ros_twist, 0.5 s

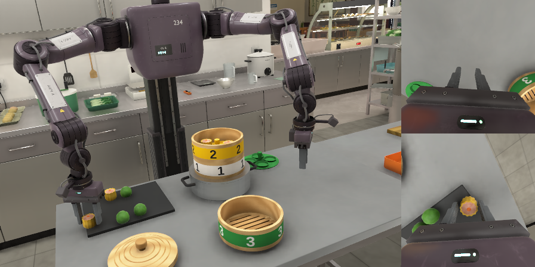R 428 -415 33, 0 0 -100, -50 -87 0, 48. L 567 276 105, 0 0 -100, 71 -71 0, 33. Base. Camera 1375 -390 584, -88 34 -33, 38 92 -8

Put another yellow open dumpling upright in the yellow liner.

right_twist: {linear: {x: -0.001, y: 0.001, z: -0.001}, angular: {x: 0.00, y: 0.00, z: 0.00}}
right_gripper: {position: 0.033}
left_twist: {linear: {x: 0.000, y: 0.000, z: 0.000}, angular: {x: 0.00, y: 0.00, z: 0.00}}
left_gripper: {position: 0.033}
cmd_vel: {linear: {x: 0.000, y: 0.000}, angular: {z: 0.000}}
